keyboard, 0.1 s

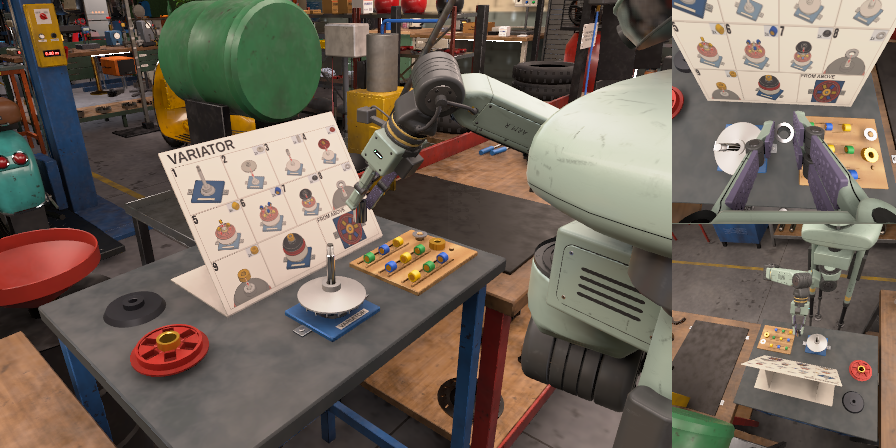R 34 318 823, -42 82 38, 66 -1 75, 23. Camera 500, -1 41 91, 100 3 0

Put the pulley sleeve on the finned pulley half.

> a12 r5 s20 x11
